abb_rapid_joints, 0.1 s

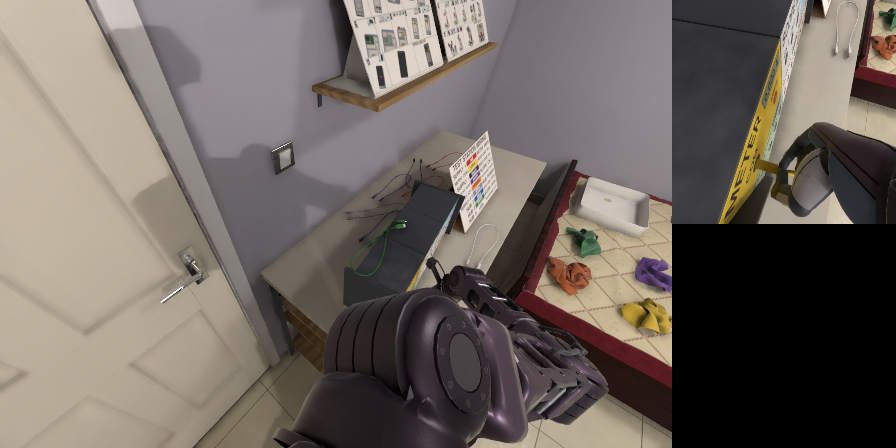R joints -51 23 51 76 72 -52 57, 44 -526 934, 58 41 -71, -27 -72 -64, 0, tips 14 31 90, 16 44 92, 5 37 54, -8 34 49, -18 34 44. Torso joints 920. Base. Head -65 44. Camera 80 -78 1645, 30 -65 -70, -91 -42 0
MoveAbsJ [-50.5,23.5,51.4,75.9,71.9,-52.1,57.0], vmax, fine, tool0;
g_MoveTo 0.0;
Set_thumb [14.0,30.7,89.9];
Set_index [15.6,44.4,92.3];
Set_middle [5.4,36.9,53.9];
Set_ring [-8.2,33.7,49.4];
Set_little [-17.9,33.5,44.0];
Set_torso [920.1];
Set_base [0.0,0.0,0.0];
Set_head [-65.0,44.5];

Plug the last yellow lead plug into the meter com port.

MoveAbsJ [-49.9,24.0,50.9,76.4,70.9,-52.1,58.6], vmax, fine, tool0;
Set_thumb [17.0,46.7,80.9];
Set_index [19.6,28.4,80.3];
Set_middle [5.4,37.9,52.7];
Set_ring [-8.2,34.7,47.4];
Set_little [-17.7,34.3,43.1];
Set_base [-0.1,0.0,0.0];
